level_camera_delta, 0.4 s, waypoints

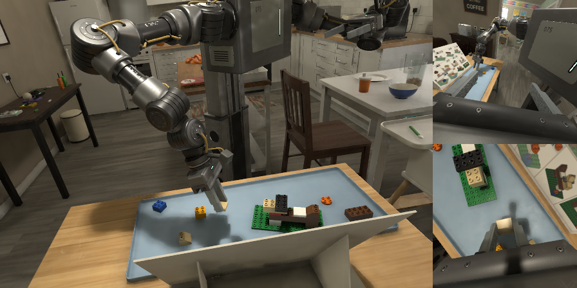R -37 471 571, 31 94 -13, -27 -4 -96, 31. L 400 130 975, -94 22 -26, -25 6 97, 110. Camera 568, -5 46 89, 99 10 0

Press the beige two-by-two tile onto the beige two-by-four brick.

R605480511494497496491 L501500499500500500500
